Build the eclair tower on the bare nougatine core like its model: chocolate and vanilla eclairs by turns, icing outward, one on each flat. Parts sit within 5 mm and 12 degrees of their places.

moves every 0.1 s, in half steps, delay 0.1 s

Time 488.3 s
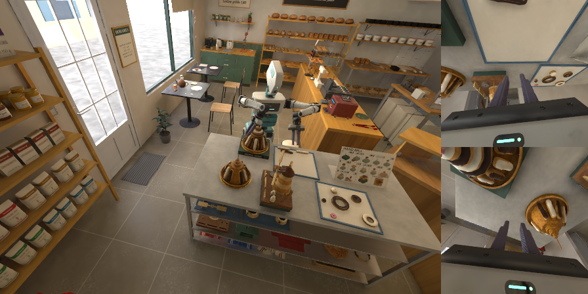C539 R563730573462592494515500401031e554685641 L672748566498578437600500498031e733700654

L498500500
hold
hold
hold
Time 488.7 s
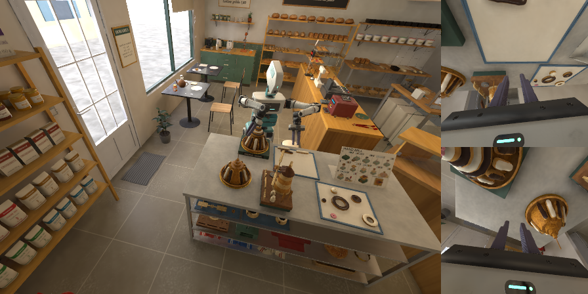C539 R564730573461592494515500401031e554685641 L672748566498578437600500498031e733700654

R500500500500500500503 L513486509
L529470517
L542456526
L551450531
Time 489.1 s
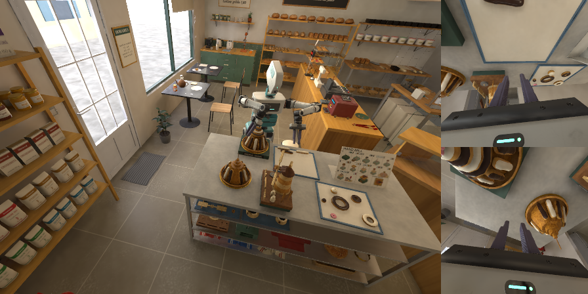C539 R564730573461592494515500401031e554685641 L676744569498577437600500498031e738699658

L555444533
L553446531
L544454526
R504498502 L534466521
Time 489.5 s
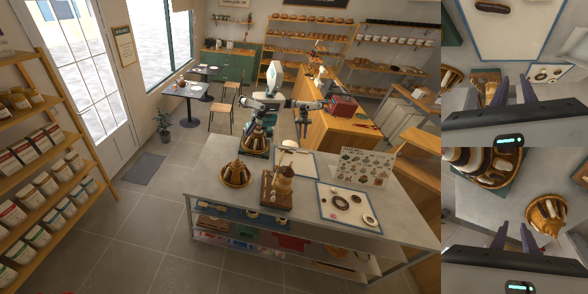C539 R564730573462592494515500401034e554685641 L688732576498577437600500498031e746696667

R519490514500496502500e503482510 L519482512
R540480528499490506500e510466517
R560470542499488508500e517456528
R576466551499486506500e526454527
